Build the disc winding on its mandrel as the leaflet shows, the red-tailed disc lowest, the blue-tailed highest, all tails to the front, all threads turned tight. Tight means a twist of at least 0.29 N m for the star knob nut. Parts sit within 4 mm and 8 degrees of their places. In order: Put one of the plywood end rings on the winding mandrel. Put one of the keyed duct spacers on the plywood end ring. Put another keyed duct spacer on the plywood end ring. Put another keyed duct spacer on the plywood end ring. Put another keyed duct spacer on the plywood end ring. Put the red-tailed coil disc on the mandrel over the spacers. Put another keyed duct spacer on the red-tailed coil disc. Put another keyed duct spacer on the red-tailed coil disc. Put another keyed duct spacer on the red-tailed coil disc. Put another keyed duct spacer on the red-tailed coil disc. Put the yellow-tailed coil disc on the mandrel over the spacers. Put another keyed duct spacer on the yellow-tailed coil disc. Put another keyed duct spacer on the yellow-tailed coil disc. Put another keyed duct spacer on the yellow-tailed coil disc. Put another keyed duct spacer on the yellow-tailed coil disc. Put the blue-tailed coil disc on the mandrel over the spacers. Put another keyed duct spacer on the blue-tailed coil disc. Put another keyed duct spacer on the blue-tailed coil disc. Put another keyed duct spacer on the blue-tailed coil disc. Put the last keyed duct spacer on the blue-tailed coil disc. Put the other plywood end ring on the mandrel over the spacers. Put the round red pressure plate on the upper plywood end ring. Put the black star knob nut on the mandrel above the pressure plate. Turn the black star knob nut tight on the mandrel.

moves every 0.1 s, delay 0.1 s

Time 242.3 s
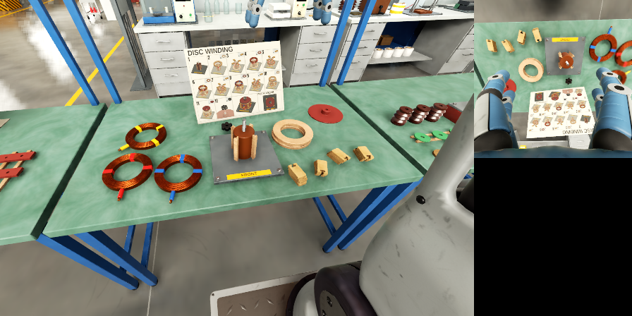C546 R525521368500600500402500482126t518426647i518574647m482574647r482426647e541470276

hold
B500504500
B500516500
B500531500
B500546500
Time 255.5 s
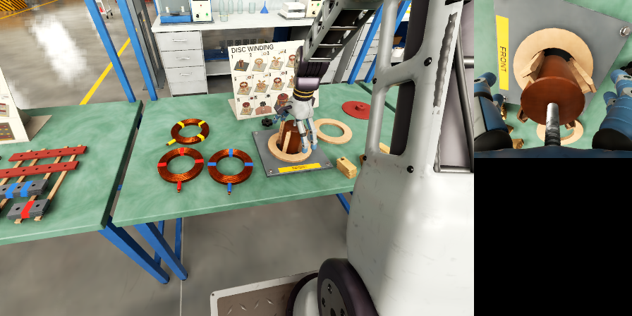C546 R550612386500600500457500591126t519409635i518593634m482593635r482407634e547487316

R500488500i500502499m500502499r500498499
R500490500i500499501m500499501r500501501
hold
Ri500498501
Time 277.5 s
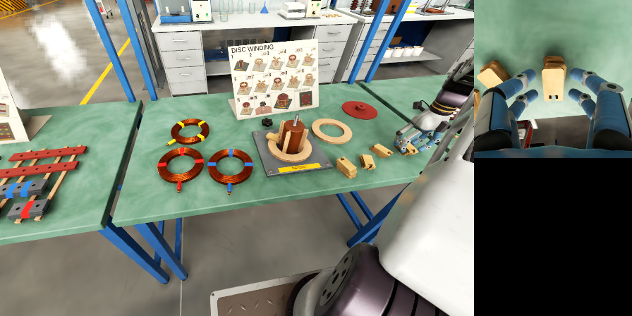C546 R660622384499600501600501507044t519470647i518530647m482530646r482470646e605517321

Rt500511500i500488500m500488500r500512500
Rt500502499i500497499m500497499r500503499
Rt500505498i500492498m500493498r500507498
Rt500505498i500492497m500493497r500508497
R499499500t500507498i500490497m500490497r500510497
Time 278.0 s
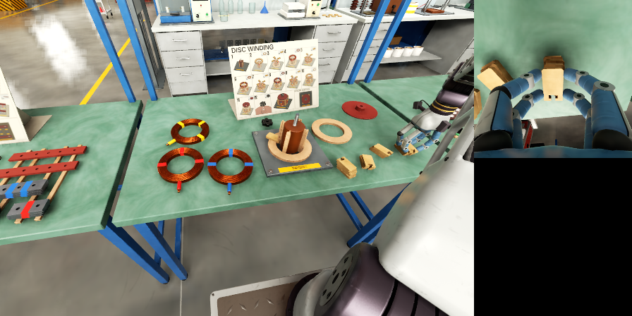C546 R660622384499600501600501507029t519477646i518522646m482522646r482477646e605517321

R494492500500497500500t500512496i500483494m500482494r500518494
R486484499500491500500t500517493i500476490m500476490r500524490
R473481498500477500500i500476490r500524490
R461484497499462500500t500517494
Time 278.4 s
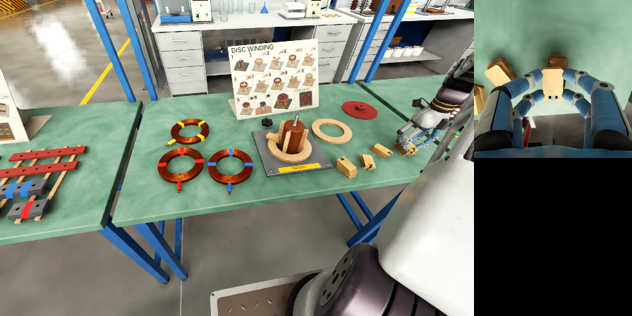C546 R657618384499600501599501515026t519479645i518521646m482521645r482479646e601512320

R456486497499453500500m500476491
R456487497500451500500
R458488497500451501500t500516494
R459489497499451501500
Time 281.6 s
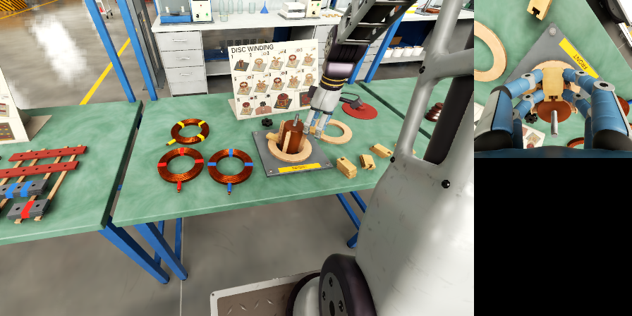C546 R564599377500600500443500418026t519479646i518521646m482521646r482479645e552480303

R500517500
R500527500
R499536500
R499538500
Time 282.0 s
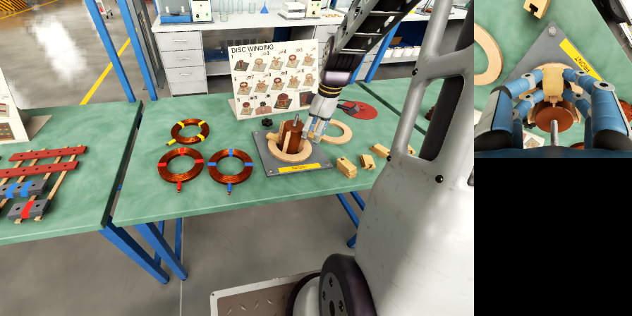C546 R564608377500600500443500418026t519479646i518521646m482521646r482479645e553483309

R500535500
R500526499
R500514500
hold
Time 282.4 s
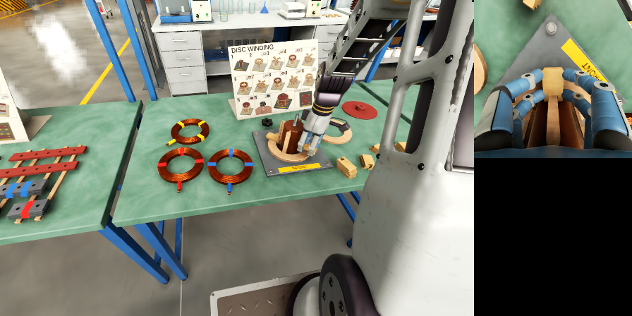C546 R564620377500600500443500418026t519479646i518521646m482521646r482479645e554487315

R500500500
hold
Rt500512496i500482494m500482494r500518494
Rt500504499i500494498m500494498r500506498
R500501500t500499500i500501500m500501500r500499500
hold
R500500500t500499500
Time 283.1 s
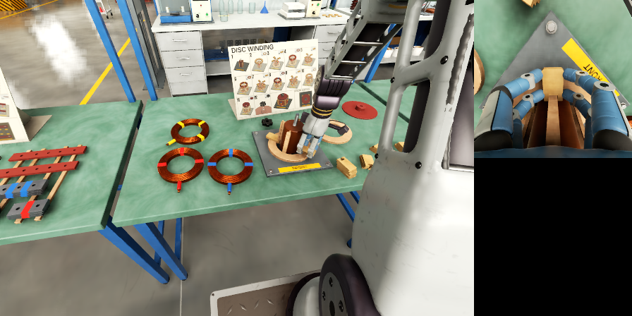C546 R564621377500600500443500418029t519478646i518523646m482523646r482477646e554488316

R500499500i500501500m500501500r500499500
R500498500t500497500i500502500m500502500r500498500
Rt500493500i500508500m500508500r500493500
Rt500489500i500510500m500511500r500489500
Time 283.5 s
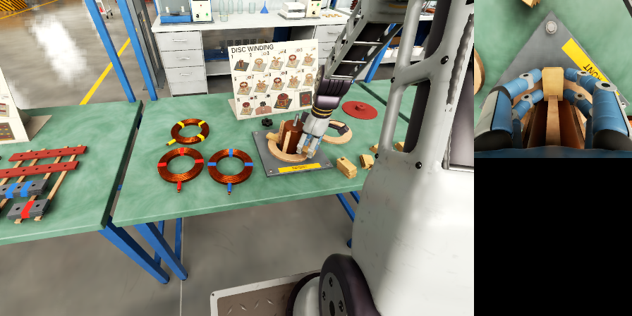C546 R564620377500600500443500418036t519474646i518526646m482525646r482475646e554487315

Rt500488500i500512500m500513500r500487500
Rt500488501i500512501m500512501r500487501
Rt500491501i500510501m500510501r500490501
Rt500494500i500507500
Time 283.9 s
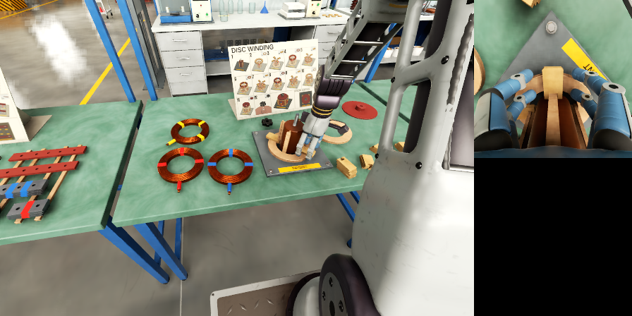C546 R564620377500600500443500418064t519460647i518540647m482540647r482460647e554487315

R503498499t500503500i500496500m500496500r500504500
R511489495500503500500i500495500m500495500r500505500
R523482489500508500500t500505500i500495500
R539483481500518500500t500505500i500495500m500495500r500505500
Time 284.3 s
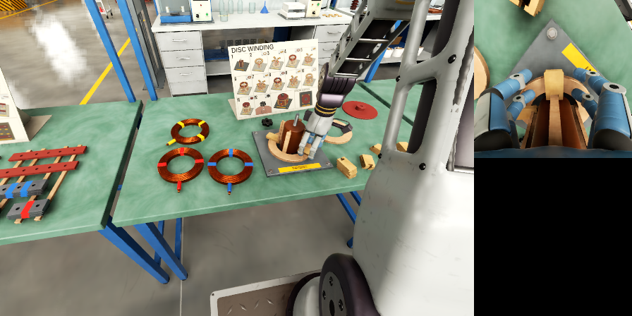C546 R568617375500600500439500421059t519462647i518537647m482537647r482462647e556485312

R550490475500526500500t500501500i500498500m500498500r500502500
R551495475500528500500t500506499i500490498m500490498r500510498
R544498478499525500500t500502500i500498500m500498500r500502500
R535502483499519500500t500506499i500493499m500493499r500507499
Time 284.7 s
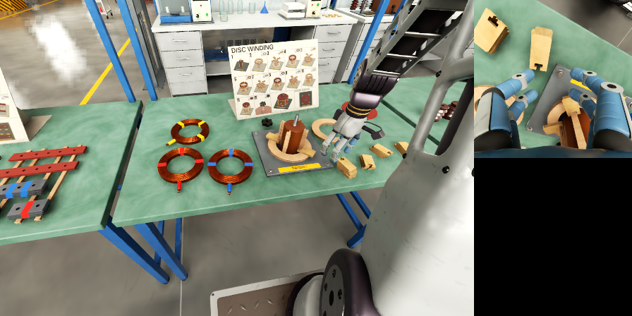C546 R588614365499600500415499448047t519467646i518531646m482531646r482469646e564483305

R525504487500513499500t500500501i500502501m500502501r500498501
R513504493500507499500
Rt500498500
Ri500502500m500502500
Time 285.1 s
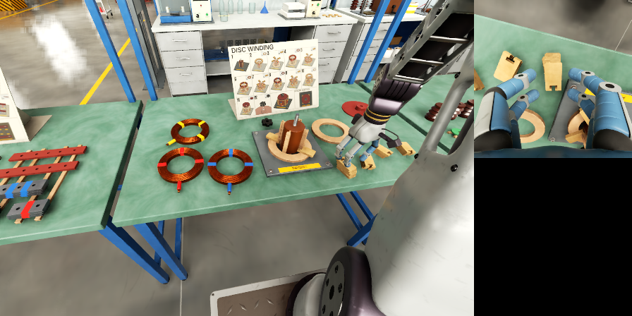C546 R594615361500600500409500459049t519467647i518532647m482532647r482468647e568483304

hold
R500502501t500501500i500500499m500500499
R499510501i500499500m500499500
R499517501
R499519500
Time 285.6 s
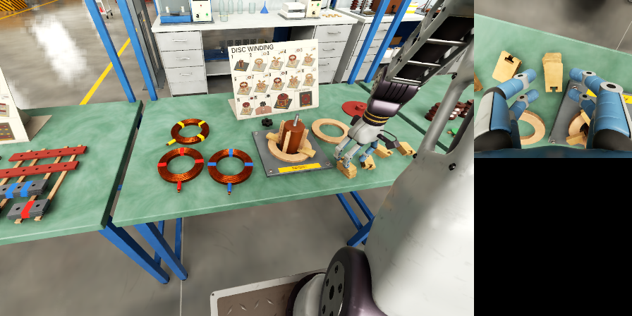C546 R594619362500600500409500459048t519468647i518532647m482532647r482467647e568485307

R499514500
R499508499
hold
hold
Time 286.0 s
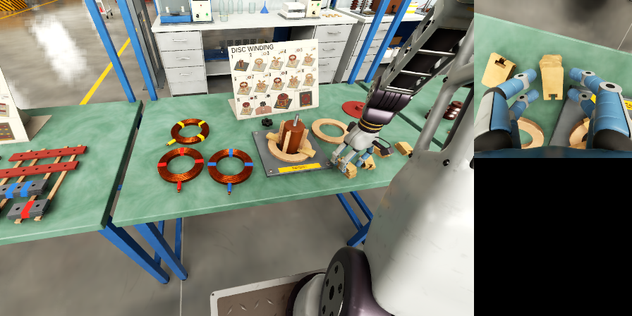C546 R594623362500600500409500459048t519468647i518532647m482532647r482467647e569486309

hold
R500500500t500502500i500498500m500498500r500503500
R500501500t500505500i500494500m500494500r500506500
Rt500509500i500491500m500491500r500509500
R500500500t500511500i500489500m500489500r500511500
R500499500t500502499i500497499m500497499r500503499
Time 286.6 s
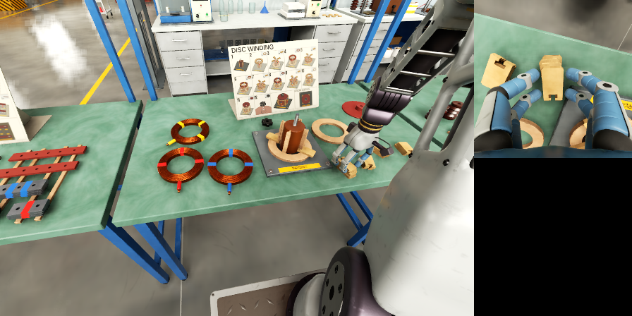C546 R594623362500600500409500459032t519476647i518524647m482524647r482475647e569486309

Rt500505499i500491498m500491498r500509498
Rt500505498i500491497m500491497r500509497
hold
R500498500t500507498i500490497m500490497r500511497
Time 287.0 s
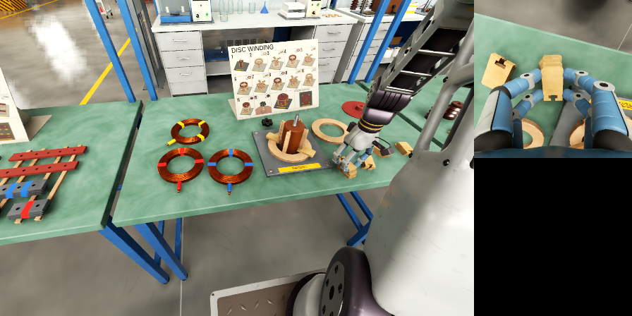C546 R594623362500600500409500459028t519477646i518522646m482522646r482477646e569486309

R496491501500501500500t500513496i500482494m500482494r500519493
R491482502500503500500t500518494i500475490m500475490r500526490
R480473505500510500500t500517493r500526489
R469467507500518501500
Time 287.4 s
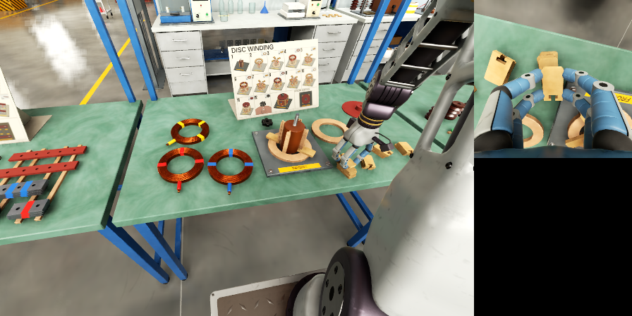C546 R590616363500600500406500465026t519479646i518521646m482521646r482479646e566483305

R459463509500525501500
R455463510500529500500i500475490r500525490
R452463511499531500500
R451466511499532501500
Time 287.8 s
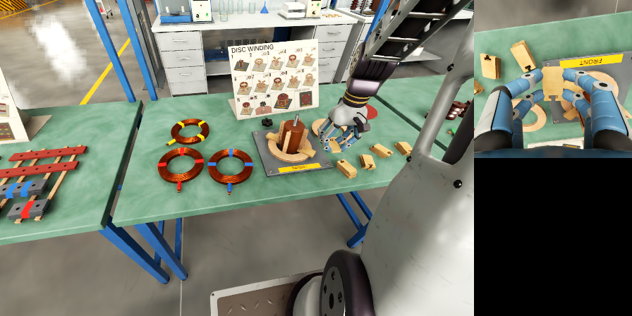C546 R572601366500600500400500503026t519479646i518521646m482521646r482479646e555477297

R448477511500531501500
R446489511500530500500
R449498511500526500500
R456501510500521501500
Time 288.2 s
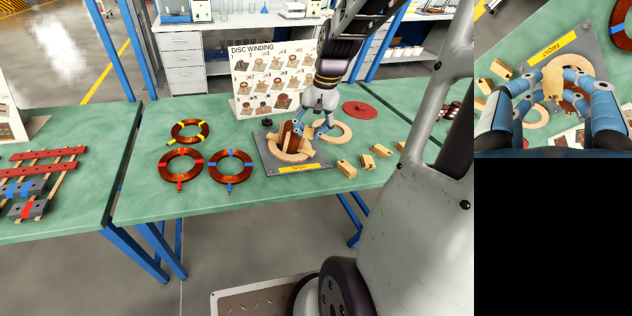C546 R551594371500600500410500543026t519479646i518521646m482521646r482479646e546476295

R467506507500515501500
R477509504500511501500
R489507502
R496503501
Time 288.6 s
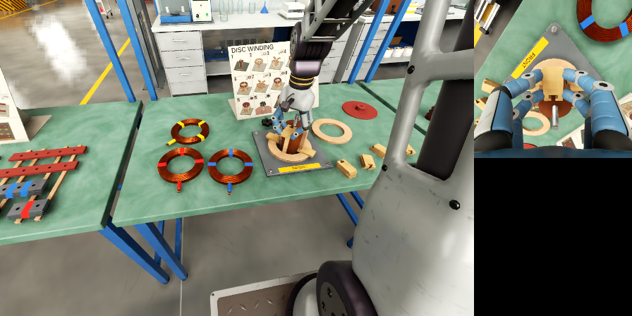C546 R540597373499600500418500557026t519479646i518521646m482521646r482479646e543477298

R500500500
hold
hold
R500502500
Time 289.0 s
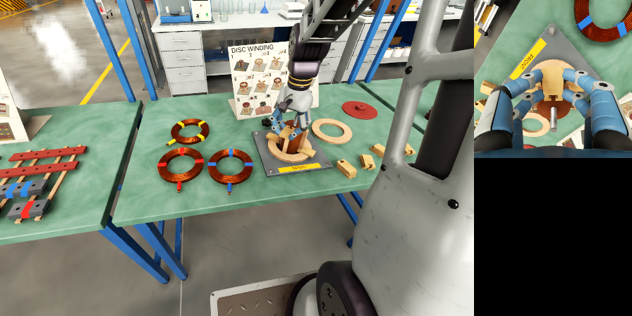C546 R540597373499600500418499557026t519479646i518521646m482521646r482479646e543477298

R500505500
R500506500
R500505500
R500505500
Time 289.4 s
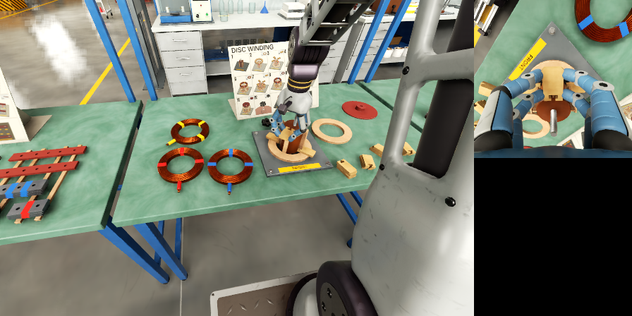C546 R540599373499600500418499557026t519479646i518521646m482521646r482479646e543478300

R500508500
R500517500
R500527500
R500536500
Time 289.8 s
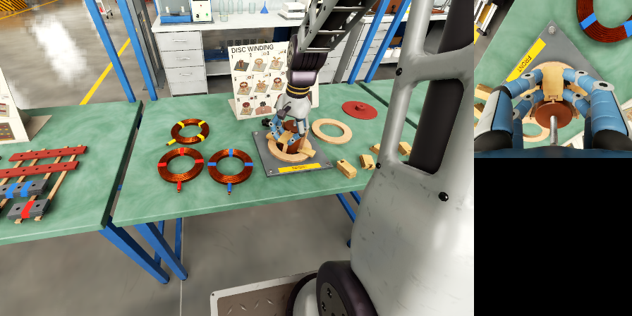C546 R540606373499600499418500557026t519479646i518521646m482521646r482479646e543480304

R499538500
R499534500
R500526500
R500514500
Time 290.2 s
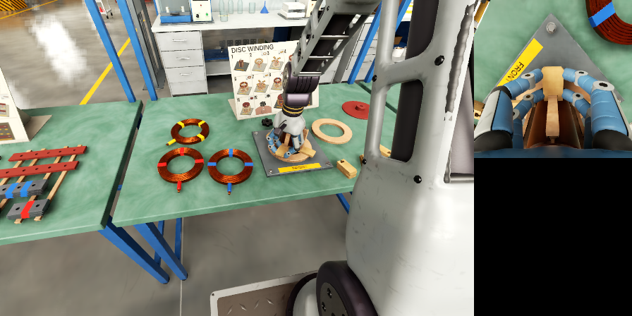C546 R540619373499600500418500557026t519479646i518521646m482521646r482479646e542485313

hold
R500500499
hold
Rt500512496i500480493m500481493r500519493
Rt500504499i500493498m500493498r500507498
R500501500t500499500i500501500m500500501r500499500
